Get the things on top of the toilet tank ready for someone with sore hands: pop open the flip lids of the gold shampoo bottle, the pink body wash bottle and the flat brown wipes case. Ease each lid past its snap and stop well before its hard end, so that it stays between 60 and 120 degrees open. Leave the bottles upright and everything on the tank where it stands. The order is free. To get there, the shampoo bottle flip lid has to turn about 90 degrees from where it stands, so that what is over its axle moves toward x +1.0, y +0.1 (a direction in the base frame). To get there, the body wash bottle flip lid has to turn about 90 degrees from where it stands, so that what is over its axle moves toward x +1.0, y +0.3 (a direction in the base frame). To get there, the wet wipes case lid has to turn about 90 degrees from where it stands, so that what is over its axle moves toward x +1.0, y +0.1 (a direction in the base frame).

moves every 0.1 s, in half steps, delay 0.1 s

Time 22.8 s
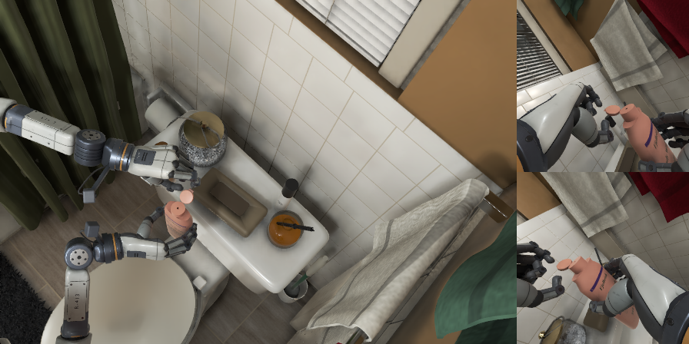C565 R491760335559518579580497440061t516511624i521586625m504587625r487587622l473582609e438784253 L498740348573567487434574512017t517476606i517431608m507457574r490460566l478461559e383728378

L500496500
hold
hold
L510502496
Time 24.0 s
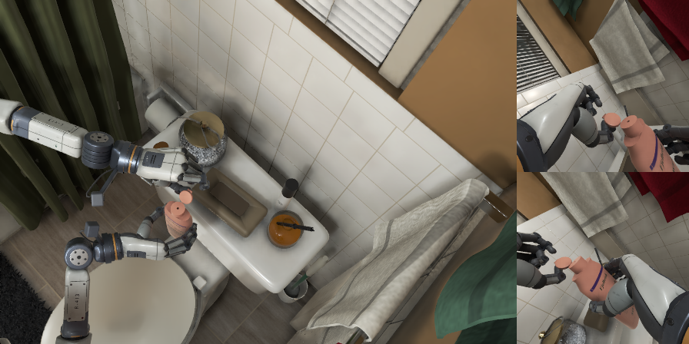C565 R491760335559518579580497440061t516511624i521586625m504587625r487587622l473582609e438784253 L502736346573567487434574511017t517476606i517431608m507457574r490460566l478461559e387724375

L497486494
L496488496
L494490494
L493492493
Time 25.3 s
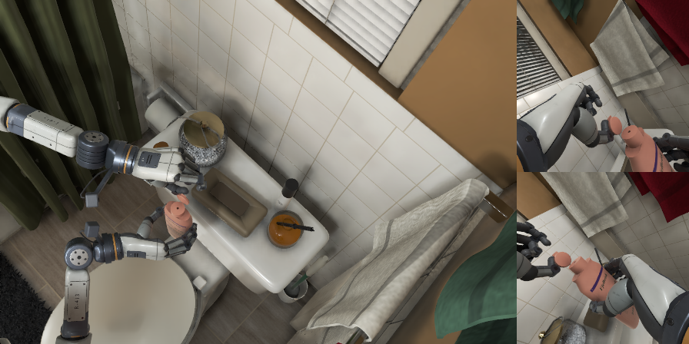C565 R491760335559518579580497440061t516511624i520586625m504587625r487587621l473582609e438784253 L501732344573567487434574511017t517476606i517431608m507457574r490460566l478461559e386722376

R519500485500498500500 L477492528
R540500470500496500500 L470490529500498500500
R562500454500496500500e532474438 L468496525500486500500
R580500442500496500500e539462426 L470502526501472499500t501495500i501505500
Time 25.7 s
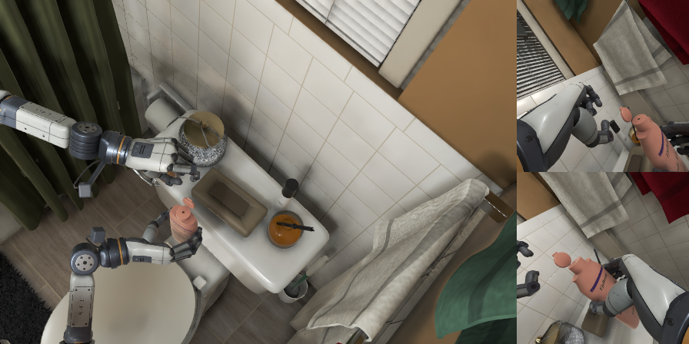C565 R498761331557518580581497442061t516511624i520586625m504587625r487587621l473582609e442781245 L495731349574567489434574510017t517476606i517431608m507457574r490460566l478461559e380723380

R584498438500494500500e534456423 L471504525501468499500
R586498433500494500500e528452425 L470504526501466499500t500496500i500505500
R584496435500496500500e521454435 L471504525501466499500t500498500i500504500
R587498435500496500500e509466452 L473506526500464500500
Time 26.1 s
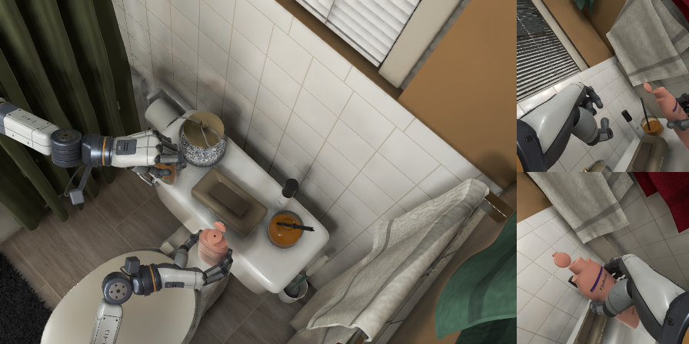C565 R516760317554518582584497446061t516511624i520586625m504587625r487587621l473582609e449771229 L489732355575566508434575494010t518471606i518436608m507457574r490460566l478461559e377733381

R590498443500494500500e512472469 L473506526500466500500t500498500
R593500458500496500500e524470485 L473508524500466500500t500501499i500502499
R595500483501498499500e538474513 L473506526501466499500t500497498i501505498m500500498r500500499l501500499
R592504508e545486540 L474506525501466499500t500500499i500501500m500499500r499500500l501500500
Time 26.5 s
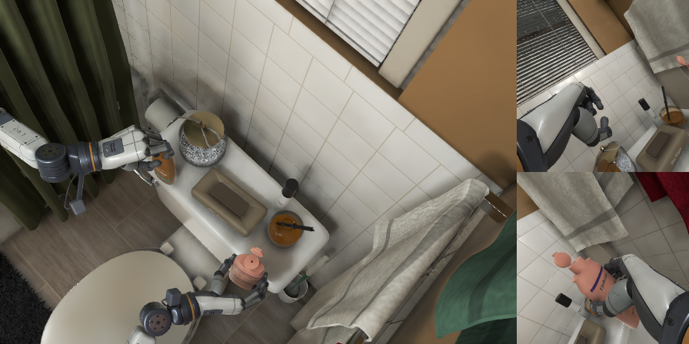C565 R536760307550517585586497449061t515511624i520586625m504587625r487587621l473582609e454765226 L483733362571566527438575477007t518470606i518439608m507457574r490460566l478461559e377737380

R576508521 L474508525500466500500t500496499i500503499m500500499r500500499l500500499
R555512522 L473508524500466500500t500499502i500497501m500500501r500500501l500500501
R528516517 L473506524500466500500
R511520511 L474508525500466500500t500501501
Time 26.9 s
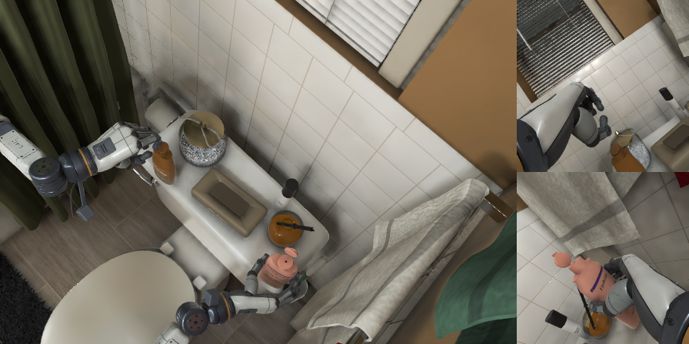C565 R551762310550516585586497449061t515511624i520586625m504587625r487587621l473582609e459765235 L476735368562565544447576463004t518467606i518440607m507457574r490460566l479461559e380739377

R501516507 L476506524500468500500
R500504503 L480504519501472499500
L487502513501482499500
L496502504
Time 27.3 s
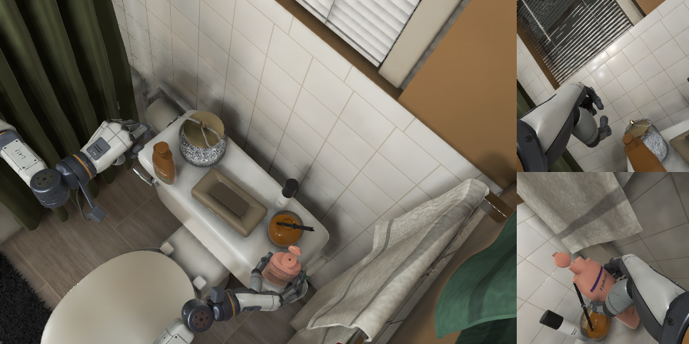C565 R552765311551517585586497449061t515511624i520586625m504587625r487587621l473582609e459766237 L471735373552564557457577452005t517468606i518438608m507457574r490460566l479461560e383741375

hold
hold
hold
R500502500
R500504500
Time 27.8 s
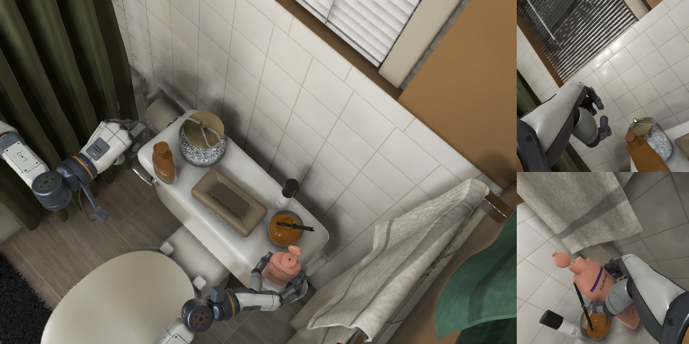C565 R552765311551517585586497449061t515511624i520586625m504587625r487587621l473582609e459766237 L471736373551564558458577452005t517468606i518438608m507457574r490460566l479461560e383741375

R500504500
R499506499
R499506499
R500506500
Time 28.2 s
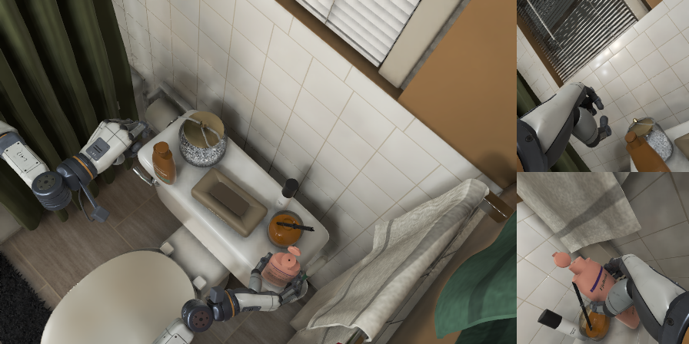C565 R552767311551517585586497449061t515511624i520586625m504587625r487587621l473582609e458767237 L471736373551564558458577452005t517468606i518438608m507457574r490460566l479461560e383741375

R500506500
R500508500
R500498500
hold
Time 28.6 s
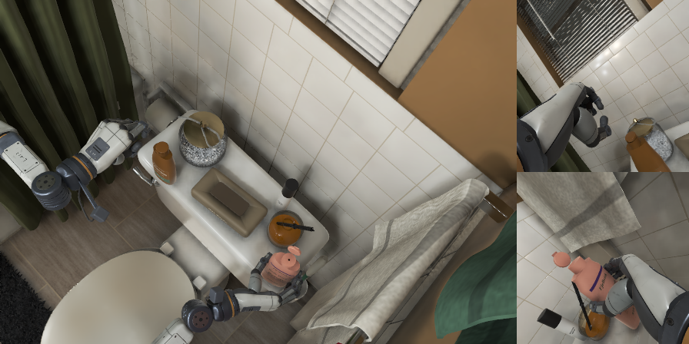C565 R552767311551517585586497449061t516511624i521586625m504587625r487587621l473582609e458768238 L471736373551564558458577452005t517468606i518438608m507457574r490460566l479461560e383741375

hold
hold
hold
hold
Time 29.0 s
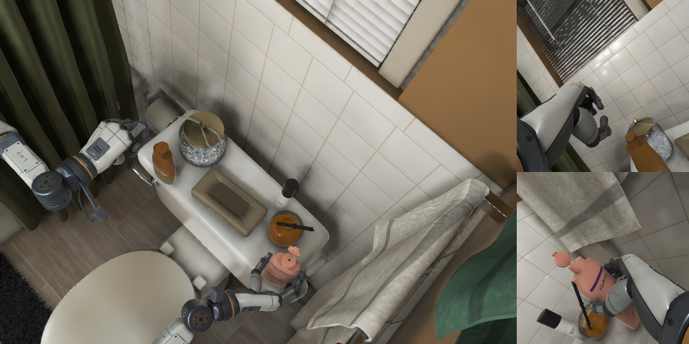C565 R552767311551517585586497449061t516511624i521586625m504587625r487587621l473582609e458767237 L471736373551564558458577452005t517468606i518438608m507457574r490460566l479461560e383741375

R501500501
R501502504t500528495i500485499m500490498r500495500
Rt500510499i500495500m500497499r500498500
Rt500499500i500501500m500501500r500501500l500501500
Rt500497500i500503500m500503500r500504500l500504500
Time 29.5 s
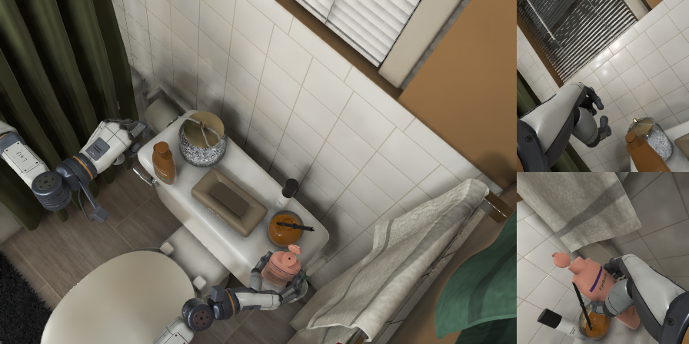C565 R552767312551517585586497449063t516509624i521587625m504588625r487587621l473582609e458768238 L471736373551564558458577452005t517468606i518438608m507457574r490460566l479461560e383741375

Rt500496500i500505500m500505500r500505500l501503500
Rt500483499i500515500m500516500r500514500l500514496
Rt499480498i500515499m500516500r500515500l500515495
Rt499487499i500508499m500508500r500509500
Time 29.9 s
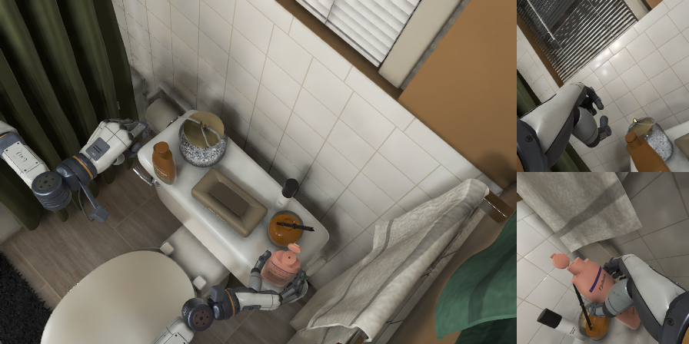C565 R552767312551517585586497449088t516497624i521600626m504600626r487599622l473593607e458768238 L471736373551564558458577452005t517468606i518438608m507457574r490460566l479461560e383741375

Rt499497500
Rl499503499
hold
hold
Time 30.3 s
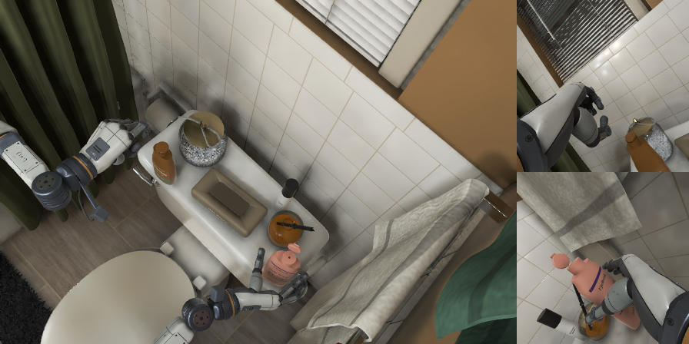C565 R552767312551517585586497449096t515489624i521602626m504604625r487604622l472602604e458768238 L471736373551564558458577452005t517468606i518438608m507457574r490460566l479461560e383741375

Rt500501500
hold
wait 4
R499500496
R486498471
